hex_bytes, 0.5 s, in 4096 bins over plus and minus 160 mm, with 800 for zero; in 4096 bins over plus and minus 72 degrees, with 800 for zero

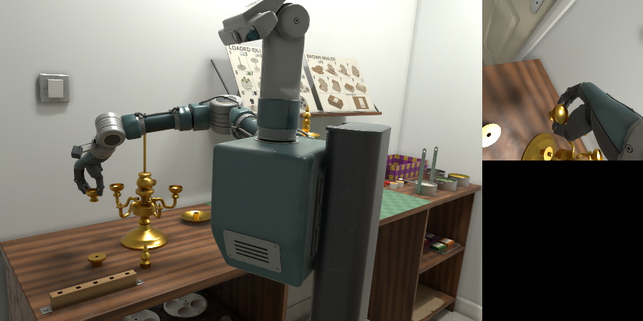R -417 342 1101, 10 97 22, -89 -1 46, 37, tips 15 21 124, 24 72 125, 6 74 125, -10 43 56, -22 42 51. Base. Camera 534, 1 21 98, 100 -5 0

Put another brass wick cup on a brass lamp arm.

56A56578D76F8055E0C3E800800800800800800800800800800800800800800800800800800
